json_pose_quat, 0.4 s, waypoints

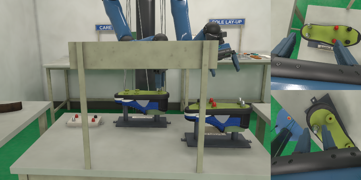R 495 120 981, 0 0 -100, 93 -38 0, 30. L 640 408 1085, 61 21 -77, 6 -97 -21, 94. Base. Camera 1803 151 1304, -96 -12 -26, -12 99 -2
{"right": {"position": [0.495, 0.120, 0.981], "rotation": [0.001, 0.830, 0.557, 0.001], "gripper": 0.030}, "left": {"position": [0.640, 0.408, 1.085], "rotation": [0.112, -0.940, 0.004, -0.323], "gripper": 0.094}, "base": [0.000, 0.000, 0.000]}

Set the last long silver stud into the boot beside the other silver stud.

{"right": {"position": [0.507, 0.053, 1.001], "rotation": [0.001, 0.740, 0.673, -0.001]}, "left": {"position": [0.639, 0.408, 1.085]}}
